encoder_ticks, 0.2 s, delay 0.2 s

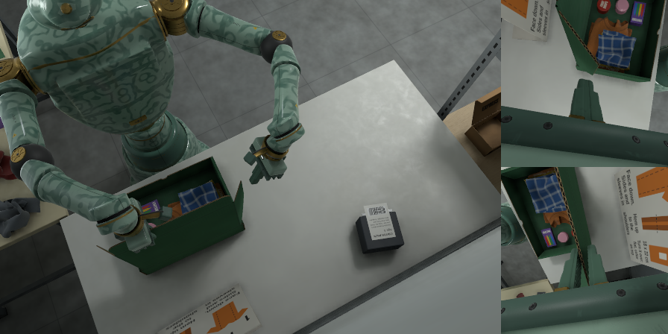R joints 106 5 -79 41 140 -130 -2, 596 -78 1204, 0 8 -100, 100 -5 -1, 12. L joints 86 46 -70 78 134 -99 -33, 562 228 1110, 8 -49 -87, -99 5 -12, 0. Torso joints 385. Base. Camera 938 78 2210, -35 13 -93, 46 89 -5
3258,2100,1146,2512,3637,566,2029,12,3025,2573,1250,2937,3578,922,1669,0,385,0,0,2048

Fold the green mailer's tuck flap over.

3258,2101,1146,2512,3637,565,2029,4,3025,2573,1250,2936,3578,922,1669,0,385,0,0,2048
